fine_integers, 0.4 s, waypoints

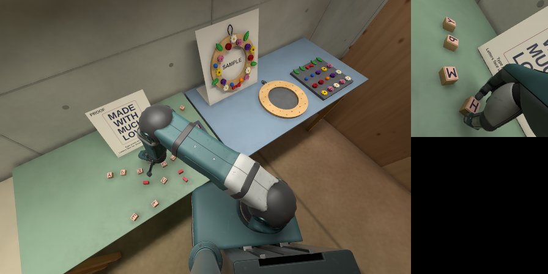R 380 452 29, 3 -2 -100, 56 83 0, 18, tips 15 24 125, 15 69 126, 7 44 74. Base. Camera 5 168 945, 48 -4 -87, -8 -100 0
38027,45170,2921,9061,29722,-210,1766,1509,2387,12486,1494,6938,12568,665,4368,7441,0,0,0

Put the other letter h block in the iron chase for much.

37930,45200,2703,9066,29720,-197,0,1602,2936,12394,1495,6196,12574,662,4376,7457,-1,0,3
